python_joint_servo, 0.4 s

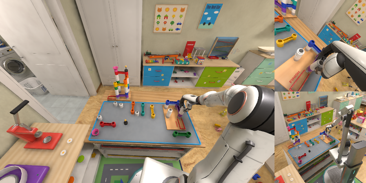R joints 14 22 111 47 33 -95, 650 -41 950, 0 0 -100, 89 45 0, 29, tips 22 40 176, 33 91 178, 9 91 177, -14 60 80, -31 59 72. Torso joints 557. Base. Camera 21 183 1633, 70 24 -68, 32 -95 0
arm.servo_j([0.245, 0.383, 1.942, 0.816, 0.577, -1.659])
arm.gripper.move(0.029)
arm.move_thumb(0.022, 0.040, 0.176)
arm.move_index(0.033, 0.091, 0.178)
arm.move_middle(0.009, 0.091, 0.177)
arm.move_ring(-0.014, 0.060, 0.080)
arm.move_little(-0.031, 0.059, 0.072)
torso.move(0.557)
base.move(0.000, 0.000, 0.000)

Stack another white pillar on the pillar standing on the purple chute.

arm.servo_j([0.245, 0.390, 1.941, 0.829, 0.572, -1.672])
arm.gripper.move(0.030)
arm.move_thumb(0.021, 0.039, 0.177)
arm.move_index(0.034, 0.092, 0.178)
arm.move_middle(0.009, 0.091, 0.178)
arm.move_ring(-0.015, 0.060, 0.079)
arm.move_little(-0.030, 0.058, 0.073)
